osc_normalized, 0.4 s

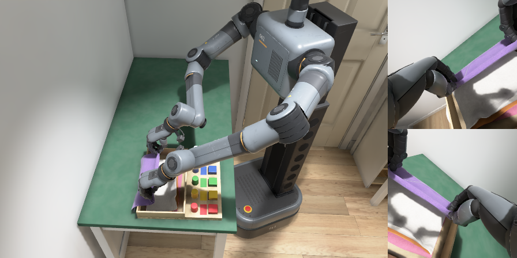R 610 42 97, -1 1 -100, 93 -37 -1, 0, tips 16 46 120, 24 58 124, 6 57 124, -13 52 121. L 682 215 98, 1 0 -100, -93 38 -1, 0, tips 17 -46 120, 25 -59 124, 6 -57 124, -13 -54 121. Base. Camera 758 835 1051, -25 -65 -72, -93 36 0

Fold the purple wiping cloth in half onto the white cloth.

[-0.166, 0.068, -0.127, 0.000, 0.000, 0.000, 1.00, 0.000, 0.000, 0.000, 0.000, 0.000, 0.000, 0.000, 0.000, 0.000, 0.000, 0.000, 0.000, -0.168, 0.071, -0.126, 0.000, 0.000, 0.000, 1.00, 0.000, 0.000, 0.000, 0.000, 0.000, 0.000, 0.000, 0.000, 0.000, 0.000, 0.000, 0.000, 0.000, 0.000, 0.000]
